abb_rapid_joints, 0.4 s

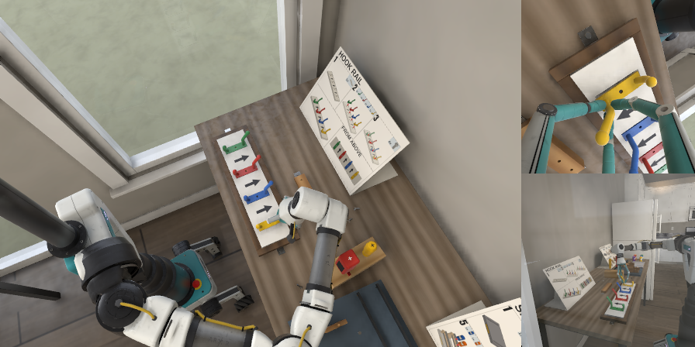R joints 83 51 -80 96 -79 85 112, 501 -121 59, -16 31 -94, -34 87 35, 7, tips 0 -10 199, 9 5 199, -7 5 198. Torso joints 277. Base. Camera 350 -448 1176, 15 40 -90, 85 -51 -9
MoveAbsJ [83.2,50.6,-80.3,96.3,-78.7,84.7,112.3], vmax, fine, tool0;
g_MoveTo 7.2;
Set_thumb [0.0,-10.1,198.7];
Set_index [9.4,5.5,198.9];
Set_middle [-7.4,5.2,198.2];
Set_torso [277.0];
Set_base [0.0,0.0,0.0];

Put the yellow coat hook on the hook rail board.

MoveAbsJ [82.6,50.2,-80.4,95.0,-77.4,85.4,111.7], vmax, fine, tool0;
g_MoveTo 0.0;
Set_thumb [0.0,1.1,194.5];
Set_index [-7.5,-2.2,191.7];
Set_middle [8.5,-3.6,191.4];
